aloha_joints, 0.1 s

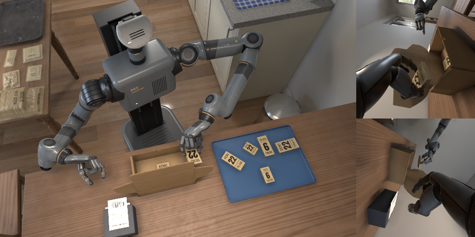R joints -24 23 50 127 -71 78 56, 378 -366 147, 94 3 -34, 2 99 15, 20, tips 17 22 124, 26 71 125, 6 44 75, -13 40 67. L joints 58 89 -67 134 -43 1 86, 471 22 152, 69 -37 -62, 11 90 -41, 31, tips 16 -14 124, 26 -78 125, 6 -45 63, -14 -43 56. Torso joints 497. Base. Camera 786 -188 1147, -43 21 -88, 48 87 -3
[1.016, 1.550, -1.174, 2.335, -0.753, 0.018, 1.500, 0.32, 0.016, -0.014, 0.124, 0.026, -0.078, 0.125, 0.006, -0.045, 0.063, -0.014, -0.043, 0.056, -0.413, 0.398, 0.873, 2.219, -1.247, 1.360, 0.983, 0.20, 0.017, 0.022, 0.124, 0.026, 0.071, 0.125, 0.006, 0.044, 0.075, -0.013, 0.040, 0.067, 0.497, 0.000, 0.000, 0.000]

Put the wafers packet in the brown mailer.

[1.361, 1.544, -1.513, 2.344, -0.755, -0.041, 1.591, 0.16, 0.017, -0.025, 0.123, 0.025, -0.067, 0.123, 0.006, -0.045, 0.063, -0.013, -0.043, 0.056, -0.412, 0.399, 0.873, 2.218, -1.245, 1.361, 0.983, 0.20, 0.017, 0.022, 0.124, 0.026, 0.072, 0.125, 0.006, 0.044, 0.075, -0.013, 0.040, 0.067, 0.497, 0.000, 0.000, 0.000]
